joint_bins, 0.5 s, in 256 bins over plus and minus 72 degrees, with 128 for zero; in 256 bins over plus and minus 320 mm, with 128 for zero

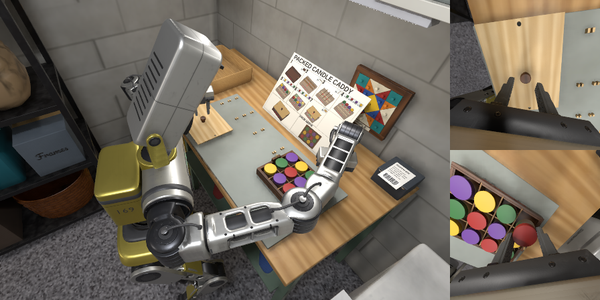R joints 96 6 -90 48 -86 95 -21, 572 -53 116, 0 0 -100, 89 -45 0, 46. L joints 116 117 -102 133 -91 106 -74, 218 432 87, 1 0 -100, 100 -3 1, 44. Torso joints 357. Base. Camera 117 -467 818, 15 65 -74, 97 -23 -1

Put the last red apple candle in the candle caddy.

123 128 126 129 126 123 128 84 128 128 128 128 128 128 128 102 128 128 128 128
